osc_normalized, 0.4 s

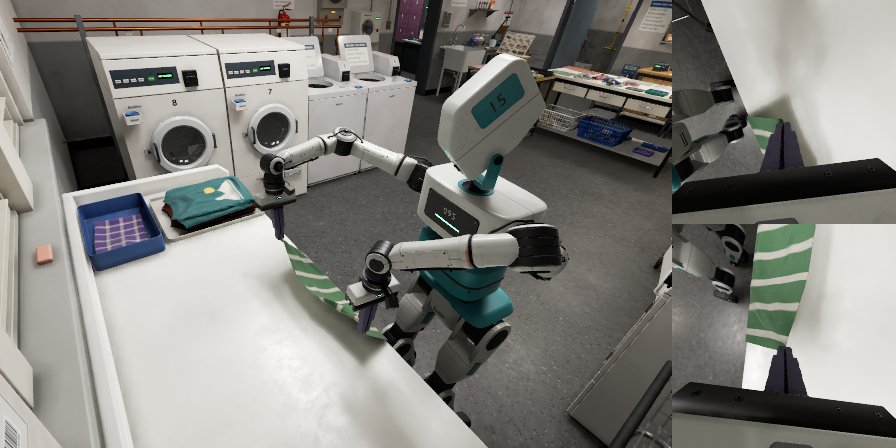R 542 -360 984, -1 14 -99, 99 13 1, 2. L 468 91 963, 2 -7 -100, 100 0 2, 3. Base. Camera 867 591 1731, -41 -71 -57, -88 46 6

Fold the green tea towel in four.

[0.340, 0.058, -0.049, 0.001, -0.057, 0.001, 1.00, 0.344, 0.052, -0.046, 0.004, -0.063, -0.005, 0.97, 0.000, 0.000, 0.000]
